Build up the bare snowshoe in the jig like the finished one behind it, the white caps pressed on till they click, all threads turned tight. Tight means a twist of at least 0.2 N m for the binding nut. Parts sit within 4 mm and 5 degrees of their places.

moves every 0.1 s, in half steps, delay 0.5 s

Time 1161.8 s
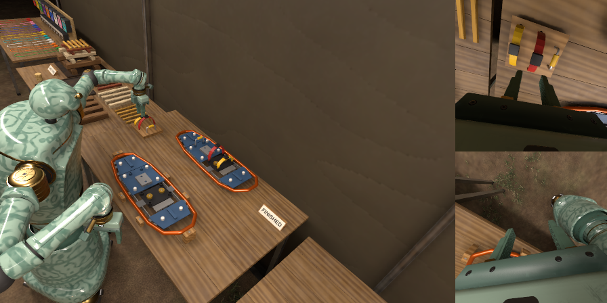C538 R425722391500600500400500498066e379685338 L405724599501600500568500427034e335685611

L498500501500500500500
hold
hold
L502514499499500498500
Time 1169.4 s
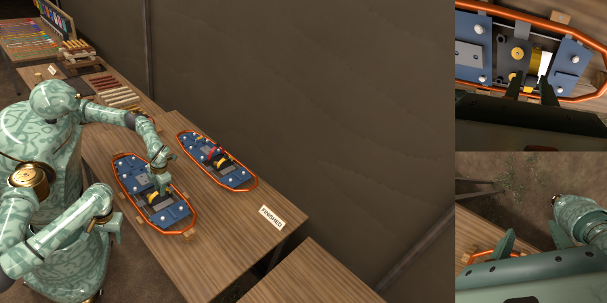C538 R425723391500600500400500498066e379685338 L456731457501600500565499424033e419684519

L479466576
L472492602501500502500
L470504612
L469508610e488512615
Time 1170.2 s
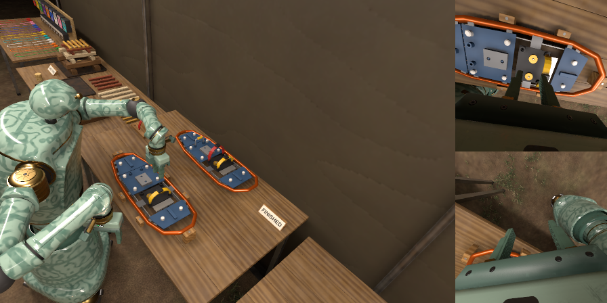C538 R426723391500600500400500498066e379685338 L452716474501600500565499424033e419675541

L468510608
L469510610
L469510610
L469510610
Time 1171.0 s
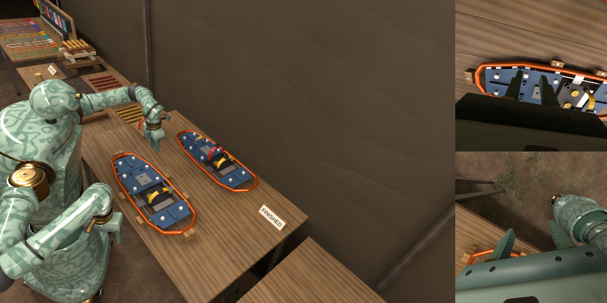C538 R425723391500600500400500498066e379685338 L439720519501600500565499424033e402681584

L471510609
L469510610
L469510610
L470510607
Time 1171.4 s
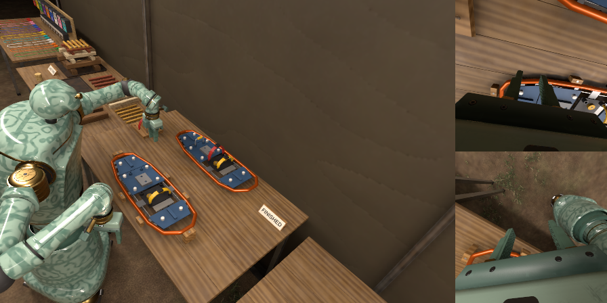C538 R425723391500600500400500498066e379685338 L433722542501600500565499424033e385685598

L470510607
L475516592
L481524566
L489524537
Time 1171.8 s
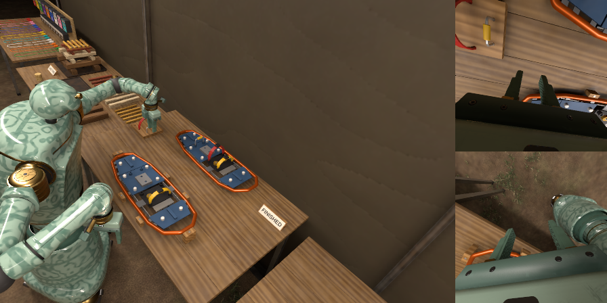C538 R425723391500600500400500498066e379685338 L426724565500600500565499424033e367688607

hold
hold
hold
hold
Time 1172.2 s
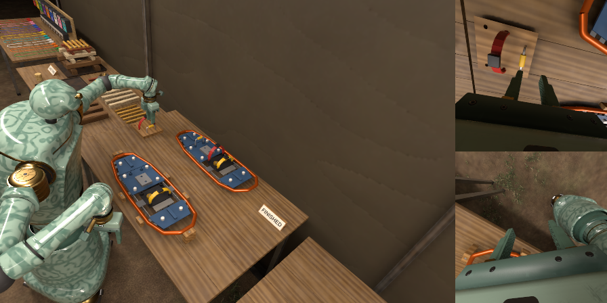C538 R425722391500600500400500498066e379685338 L421727586500600499565499424033e354689610

L499524498500500500496
L501544497
L499548498
L499536498
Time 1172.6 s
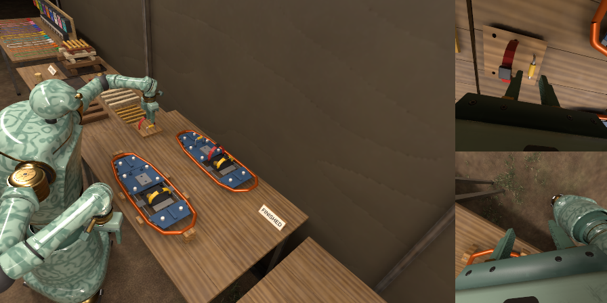C538 R425723391500600500400500498066e379685338 L420730589500600500565500424033e352689611

L500524500
L500514500
L500506500
hold
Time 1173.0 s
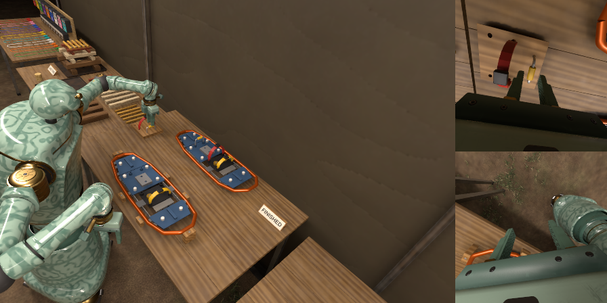C538 R425723391500600500400500498066e379685338 L420737588500600500565500424029e352691611

hold
L498498501500500500471
hold
hold
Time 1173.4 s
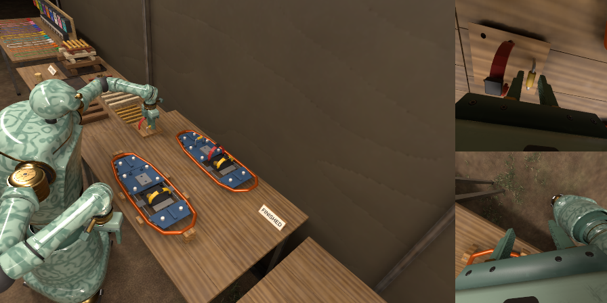C538 R425723391500600500400500498066e379685338 L420741588500600500565500424029e351691611

hold
L500496500
L500480500
L499460498
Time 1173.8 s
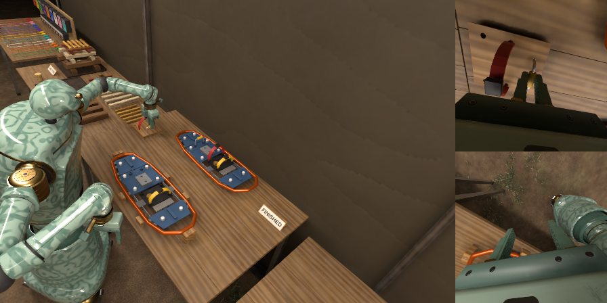C538 R425723391500600500400500498066e379685338 L420741588500600500565500424013e351691611

L499438492
L499430481
L499442449
L498464416
L500476399
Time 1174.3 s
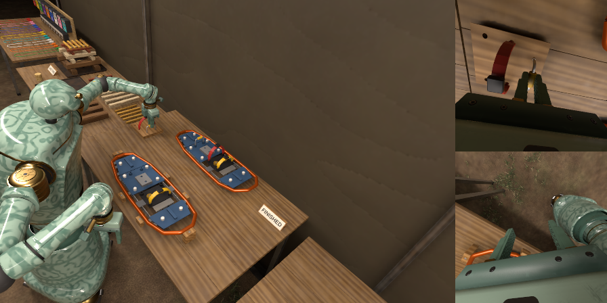C538 R425723391500600500400500498066e379685338 L420737588500600500565500424012e352691611

L500482394
L498486395500498500500
L498486395
L500488394
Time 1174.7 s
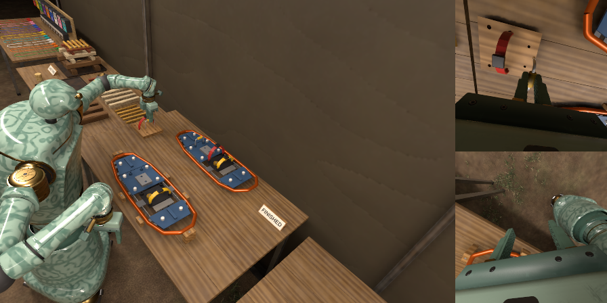C538 R425722391500600500400500498066e379685338 L420725578501600500565500424012e357688610

L500490394
L497490393
L497490393
L500494394
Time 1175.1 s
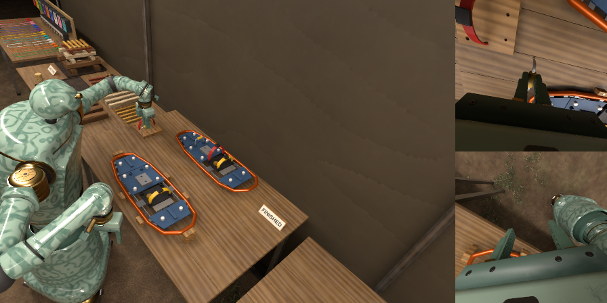C538 R425723391500600499400500498066e379685338 L420722556501600501566501425012e371686606

L500496394498500501500
L500498394
L499500392
L500506394
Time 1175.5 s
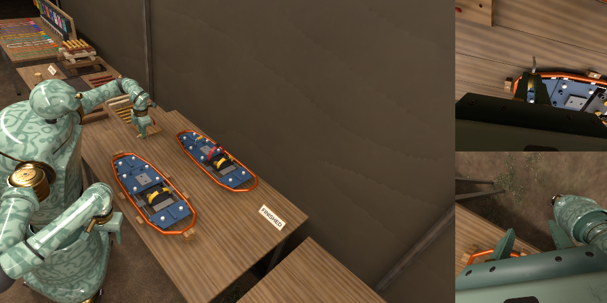C538 R425723391500600499400500498066e379685338 L420720534500600501566501425012e388682596

L500516405
L501532439
L500540474
L500530494
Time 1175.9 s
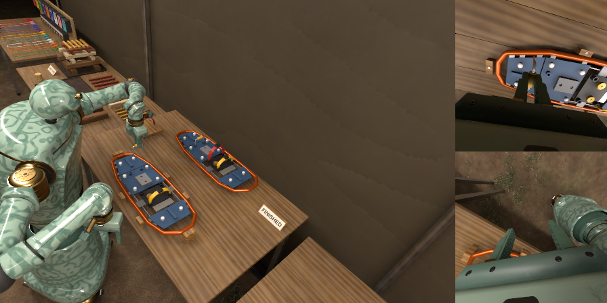C538 R425723391500600499400500498066e379685338 L420720512500600501566501425012e404677580

hold
L500502500
hold
hold
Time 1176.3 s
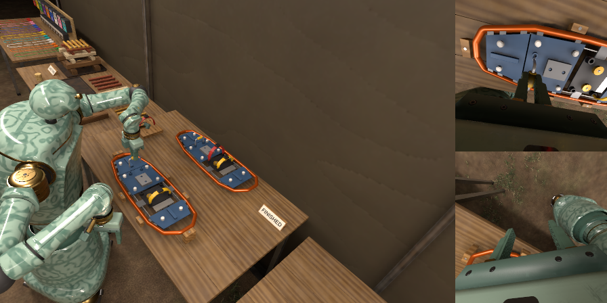C538 R425723391500600500400500498066e379685338 L420725498500600501566501425012e411680569

hold
L500506500
L500512500497500499500
L500516500
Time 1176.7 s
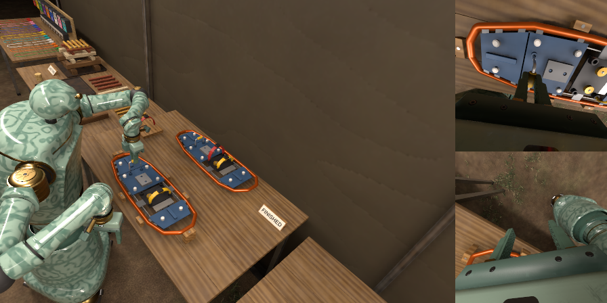C538 R425723391500600500400500498066e379685338 L420727498500600500566500425012e412681569

L500516500
L498522501
L498524501e500526500
L498514501e501520497
hold
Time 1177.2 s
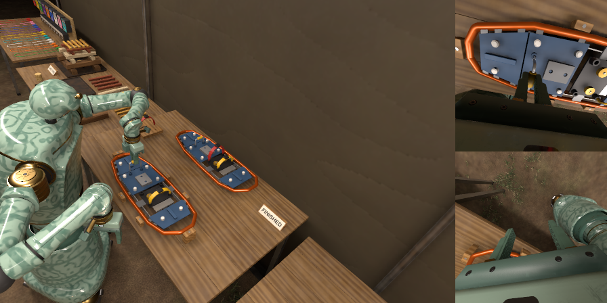C538 R425723391500600500400500498066e379685338 L421729498500600499566499425012e411684570

hold
hold
L498502501502500499522
hold
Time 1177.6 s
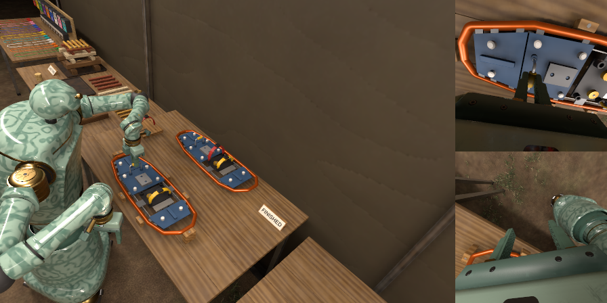C538 R425723391500600500400500498066e379685338 L421733498500600499566499425013e411688570

L500502500500500500500
hold
L500488500
L498468501
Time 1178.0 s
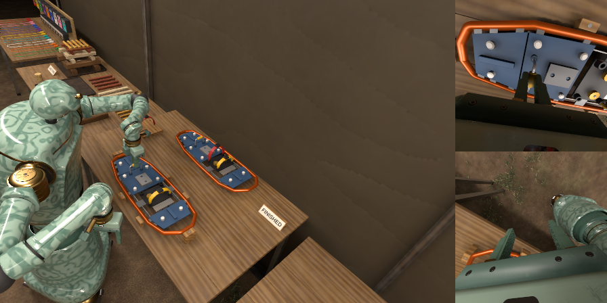C538 R425723391500600500400500498066e379685338 L420733498500600499566499425021e412688570

L499452509
L498444527
L496454554
L491474584
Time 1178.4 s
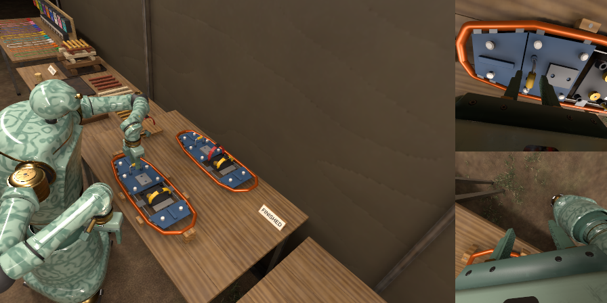C538 R425723391500600500400500498066e379685338 L421733498500600499566499425034e412688570

L490492601
L489498606
L489500606e425522576
L489500606e418518570
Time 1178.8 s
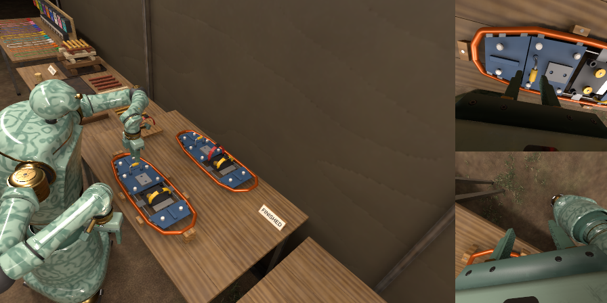C538 R425723391500600500400500498066e379685338 L420723503501600499566499425034e408679575

L490502608503500501500e415514563
L490500608
L492500607
L492500607
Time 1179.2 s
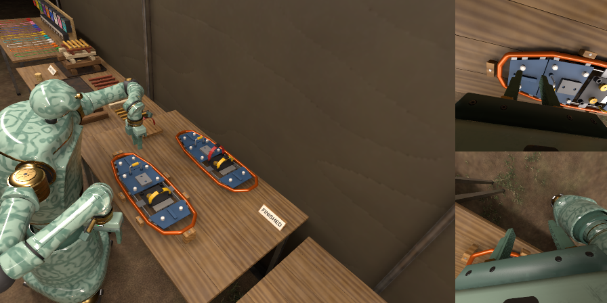C538 R425723391500600500400500498066e379685338 L418722525501600499566499425034e393682592

L490502608
L489502606
L490500608
L492500607502502499500
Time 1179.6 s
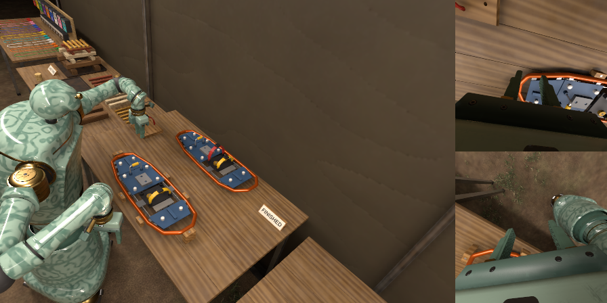C538 R425723391500600500400500498066e379685338 L416722547500600499566499425034e374685604

L492500607
L490500608
L491500594
L493502574
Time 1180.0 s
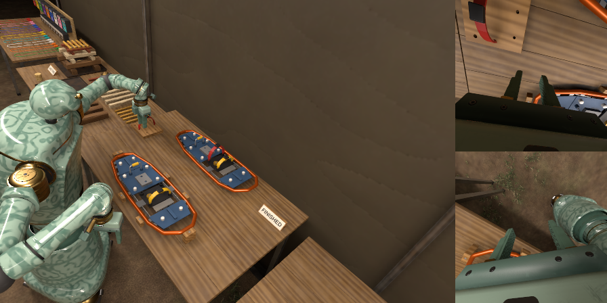C538 R425723391500600500400500498066e379685338 L414722570500600499566499425034e356686610

L497504546
L499502520
hold
hold
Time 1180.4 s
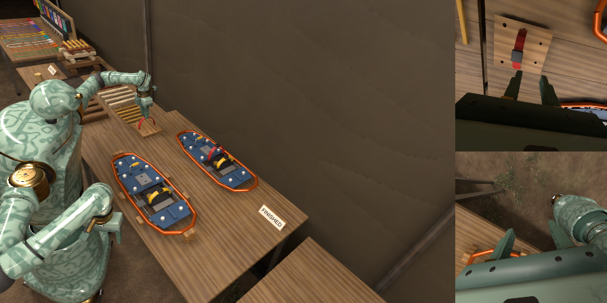C538 R425722391500600500400500498066e379685338 L412722592501600500565499424034e345686611

hold
hold
hold
hold
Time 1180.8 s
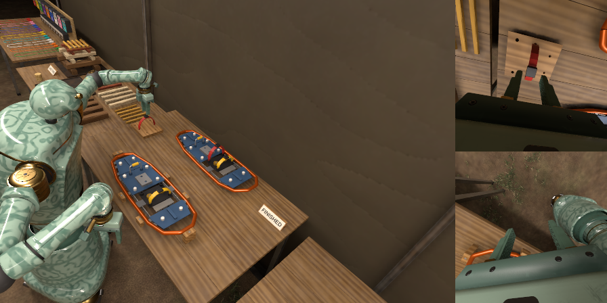C538 R425723391500600500400500498066e379685338 L412723598501600500565500424034e343686611

hold
L500514500
L500528500501500502500
L500534500
L500532500
L498524501
L498514501
hold
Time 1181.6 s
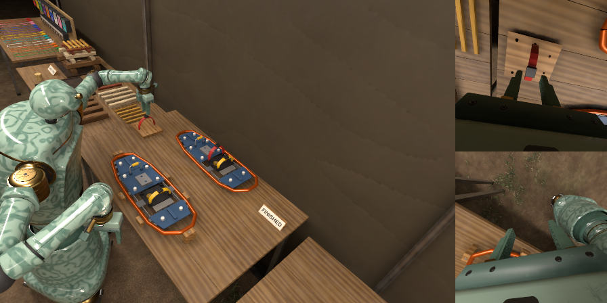C538 R425723391500600500400500498066e379685338 L412725598501600500565500424034e343687611

hold
hold
hold
hold
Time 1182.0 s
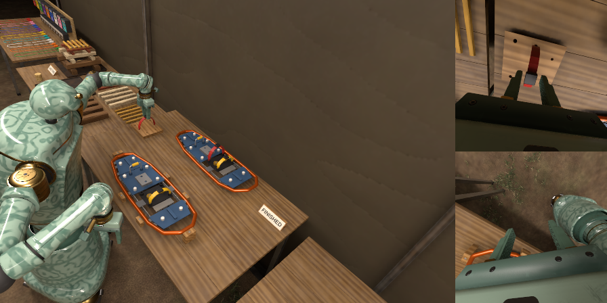C538 R425723391500600500400500498066e379685338 L412731598500600501565501424034e342687611

L498500501
hold
hold
hold
L498498501500500500465
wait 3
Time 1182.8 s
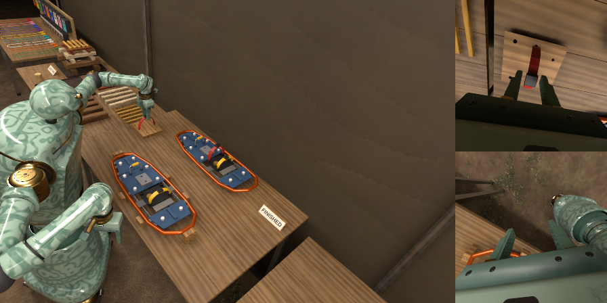C538 R425723391500600500400500498066e379685338 L412731598500600501565500424034e342687611

L500488500
L500470500
L500448496
L500430489
L509430468
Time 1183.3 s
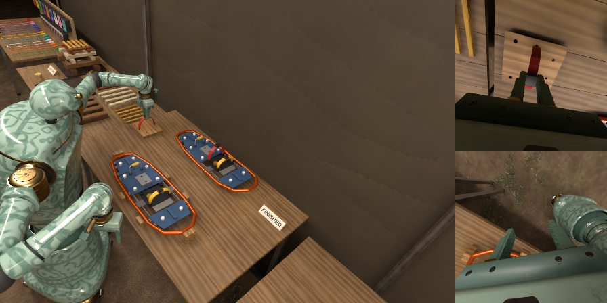C538 R425723391500600500400500498066e379685338 L412731598500600501565500424021e342687611

L517448435
L523464408
L524472400e565482491
L524476400e564472487
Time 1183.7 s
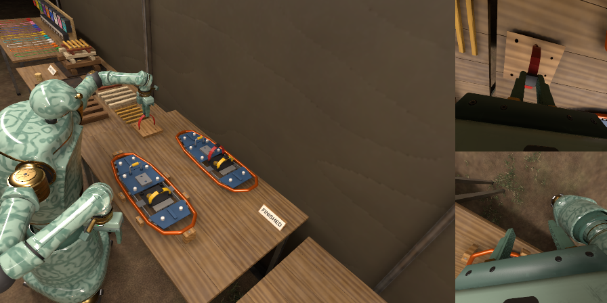C538 R425723391500600500400500498066e379685338 L412724598500600501565500424021e344686611

L524476400e566464482
L523476398e570464476
L525476397e571456469
L526476399e571454462
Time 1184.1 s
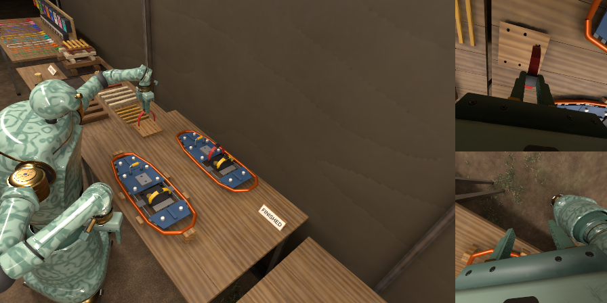C538 R425723391500600499400500498066e379685338 L416713583500600501565501424021e356684610

L525476401
L524476400
L524476400
L526476399
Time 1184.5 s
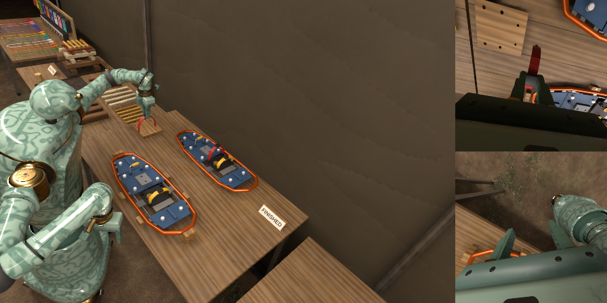C538 R425722391500600499400500498066e379685338 L421708562500600501565501424021e371676605

L526476399
L526478399
L526480399
L525486397
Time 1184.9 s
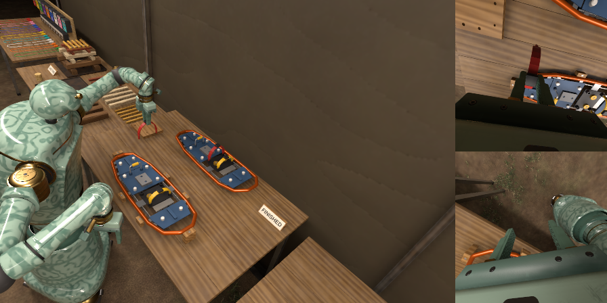C538 R425723391500600499400500498066e379685338 L426703541499600501565501424021e387667594

L525496397
L526510399
L526522401
L526530401
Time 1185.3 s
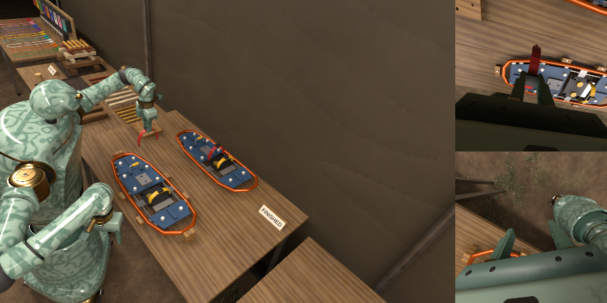C538 R425723391500600499400500498066e379685338 L432699520499600501565502424021e400660578

L525536401e539536415
L524540406e534544415
L524548410
L518550432497500497500
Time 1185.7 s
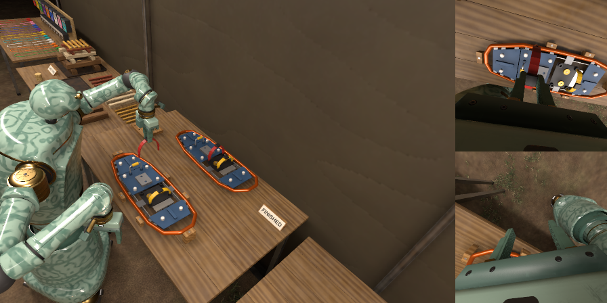C538 R425723391500600499400500498066e379685338 L437699498499600502565502424021e410659560

L509552464
L504540490
L502520499
L500504500
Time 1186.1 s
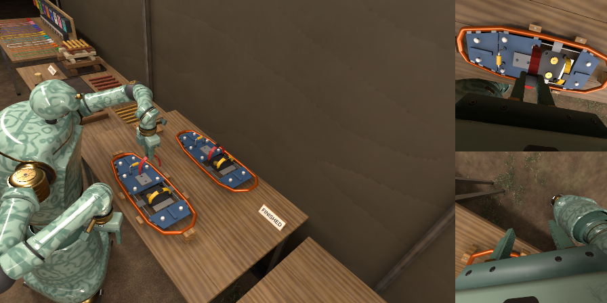C538 R426722391500600499400500498066e379685338 L443707478499600501565502424021e417665541

L500500500
hold
hold
hold
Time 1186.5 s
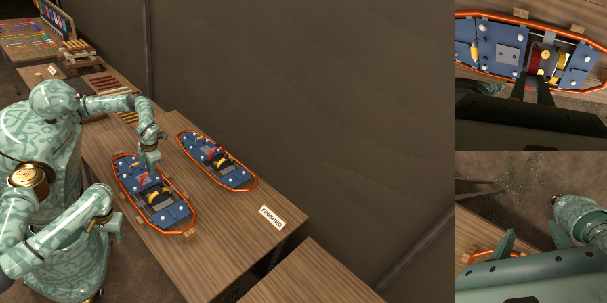C538 R426723391500600500400500498066e379685338 L444716471500600500565500424021e419672538

L498506501503500501500
L498516501
L498520501503500501500
L498518501
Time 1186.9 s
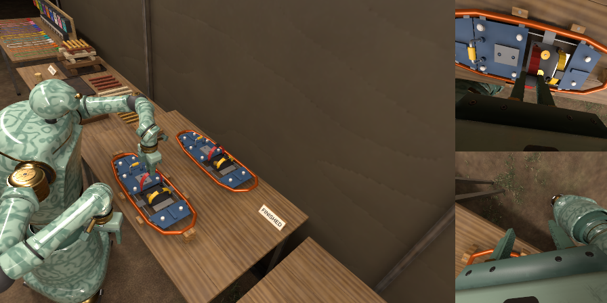C538 R425723391500600500400500498066e379685338 L445717471500600500565500424021e419672538

L498520501
L497522499
L498514501
L498504501
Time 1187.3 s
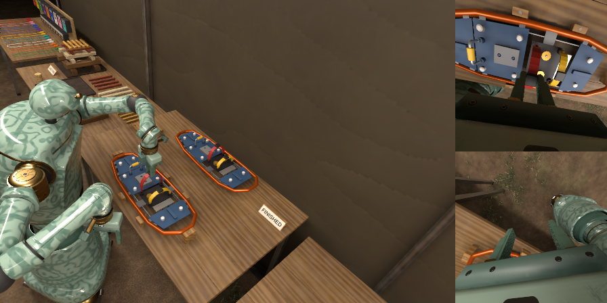C538 R425723391500600500400500498066e379685338 L444719471499600501565501424021e419673537

hold
hold
L500504500501500502540
L500504500500500500540
